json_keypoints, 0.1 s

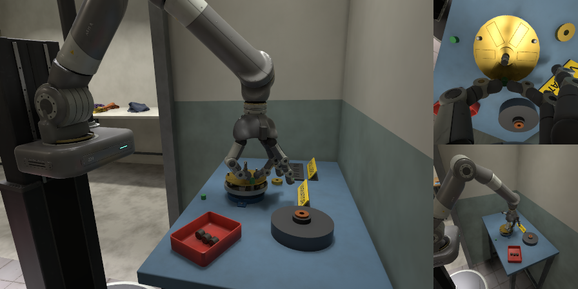R 574 139 78, -3 -2 -100, 78 62 -4, 7, tips 0 -18 159, 30 95 176, 0 12 161, -30 96 176. Base. Camera 781 -529 361, -41 87 -26, 91 41 -4
{"arm": {"points": [577.6, 141.5, 197.4, 563.8, 130.5, 78.0, 584.6, 147.0, 77.0], "thumb": [0.0, -18.0, 159.4], "index": [30.3, 95.3, 175.8], "middle": [0.0, 11.8, 161.3], "ring": [-30.3, 95.9, 176.1]}, "base": [0.0, 0.0, 0.000]}

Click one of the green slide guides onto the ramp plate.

{"arm": {"points": [577.8, 141.7, 198.4, 560.6, 127.9, 79.2, 588.1, 149.9, 77.9], "thumb": [0.0, -23.0, 158.4], "index": [30.3, 95.5, 175.8], "middle": [0.0, 16.8, 160.3], "ring": [-30.3, 96.1, 176.3]}}
